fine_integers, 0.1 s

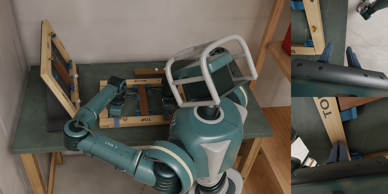R 300 -214 41, 1 0 -100, 63 -78 0, 4. L 414 10 117, -1 0 -100, -49 87 0, 40. Base. Camera -212 761 1149, 40 -62 -67, -82 -57 4
29971,-21353,4091,-29600,-10482,-120,382,41386,978,11659,7919,-30340,-50,4001,0,0,0

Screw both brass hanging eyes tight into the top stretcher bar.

29841,-21485,3795,-30036,-9298,12,530,41394,950,11675,7920,-30340,-56,4001,6,-12,-3
